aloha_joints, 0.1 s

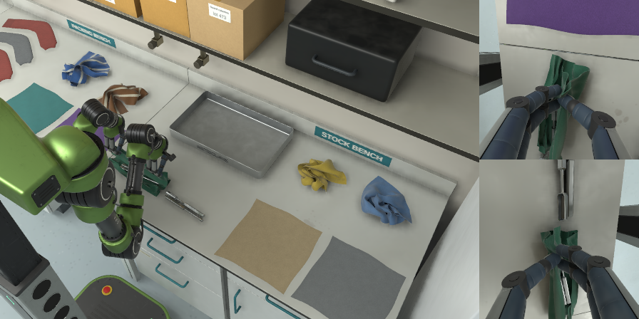R joints -24 2 121 -13 -93 -160, 446 -73 86, -14 0 -99, -99 0 14, 0, tips 0 -7 146, 12 4 148, -12 4 148. L joints -17 -1 124 -10 -92 -165, 445 127 86, -14 1 -99, 99 2 -14, 0, tips 0 7 146, 12 -5 147, -12 -4 148. Torso joints 696. Base. Camera -282 -909 1437, 53 35 -77, 54 -84 -1
[-0.291, -0.020, 2.169, -0.170, -1.609, -2.887, 0.00, 0.000, 0.007, 0.146, 0.012, -0.005, 0.147, -0.012, -0.004, 0.148, -0.426, 0.032, 2.112, -0.222, -1.627, -2.787, 0.00, 0.000, -0.007, 0.146, 0.012, 0.004, 0.148, -0.012, 0.004, 0.148, 0.696, 0.000, 0.000, 0.000]

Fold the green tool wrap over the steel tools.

[-0.270, 0.044, 2.113, -0.155, -1.633, -2.905, 0.00, 0.000, -0.009, 0.139, 0.012, 0.006, 0.142, -0.012, 0.009, 0.141, -0.401, 0.094, 2.055, -0.203, -1.647, -2.808, 0.00, 0.000, 0.007, 0.139, 0.012, -0.008, 0.142, -0.012, -0.009, 0.141, 0.696, 0.000, 0.000, 0.000]
